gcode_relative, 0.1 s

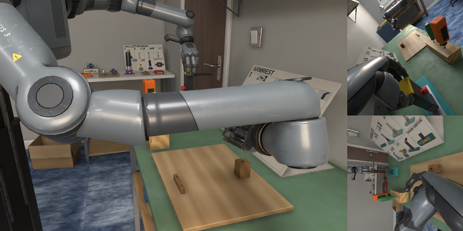R 536 -130 210, -70 70 14, 47 60 -64, 30, tips 17 14 108, 27 79 110, 6 44 75, -13 40 66. L 517 471 222, 1 -3 -100, -23 97 -4, 40, tips 16 -22 123, 26 -79 124, 6 -79 124, -14 -43 57. Camera 405 -678 400, 4 95 -32, 100 -4 -1

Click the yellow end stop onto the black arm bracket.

T1 G91 G1 X0.0 Y0.1 Z0.0 A0.0 B0.0 C0.0 S30.5
T2 G91 G1 X0.1 Y-0.7 Z2.3 A0.0 B0.0 C0.0 S25.3
